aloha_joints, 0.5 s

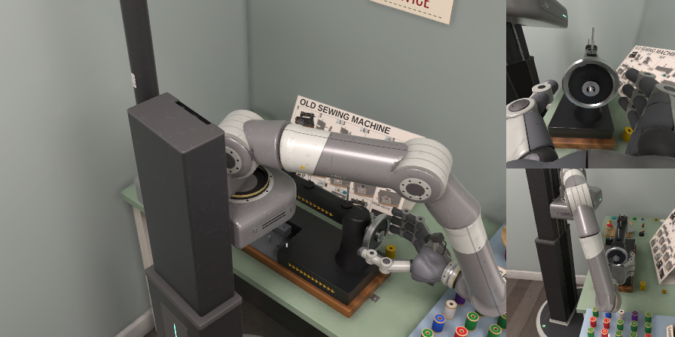R joints 65 78 10 80 -33 138 -126, 329 -212 208, -14 99 0, 99 14 1, 119, tips 0 -72 176, 30 69 178, 0 70 178, -30 69 178. Torso joints 863. Base. Camera -625 -882 1321, 50 61 -62, 76 -65 -2
[1.137, 1.360, 0.177, 1.394, -0.568, 2.406, -2.202, 0.78, 0.000, -0.072, 0.176, 0.030, 0.069, 0.178, 0.000, 0.070, 0.178, -0.030, 0.069, 0.178, 0.863, 0.000, 0.000, 0.000]

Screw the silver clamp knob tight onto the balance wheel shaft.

[1.162, 1.387, 0.204, 1.322, -0.651, 2.488, -2.229, 0.78, 0.000, -0.073, 0.176, 0.030, 0.070, 0.178, 0.000, 0.071, 0.178, -0.030, 0.070, 0.178, 0.863, 0.000, 0.000, 0.000]
